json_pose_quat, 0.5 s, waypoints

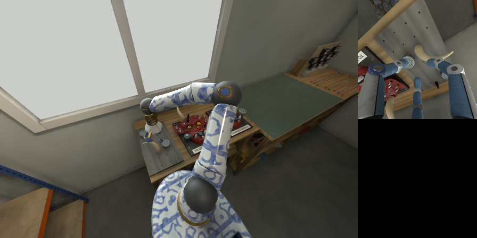R 438 29 1012, 1 0 -100, 92 40 1, 48, tips 0 -32 146, 27 16 147, -28 16 146. Base. Camera 10 112 1612, 60 -34 -72, -49 -87 0
{"arm": {"position": [0.438, 0.029, 1.012], "rotation": [0.004, 0.548, 0.836, 0.000], "gripper": 0.048, "thumb": [0.000, -0.032, 0.146], "index": [0.027, 0.016, 0.147], "middle": [-0.028, 0.016, 0.146]}, "base": [0.000, 0.000, 0.000]}

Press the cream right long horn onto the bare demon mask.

{"arm": {"position": [0.436, 0.035, 1.003], "rotation": [0.002, 0.550, 0.835, 0.003], "index": [0.028, 0.016, 0.146]}}
